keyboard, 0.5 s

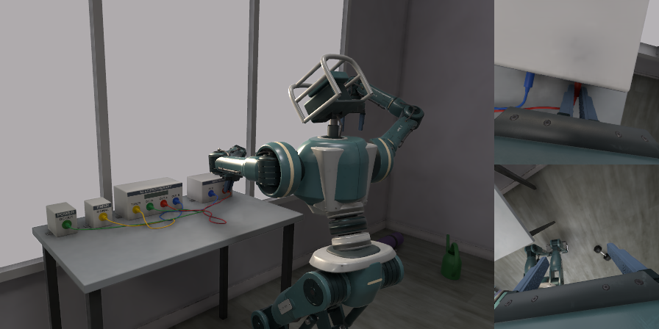R 494 198 1784, 0 100 0, 87 0 50, 110. L -85 509 1792, -25 93 28, 75 -1 67, 11. Base. Camera 562, 0 21 98, 100 -2 0

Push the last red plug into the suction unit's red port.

L> s1 z19
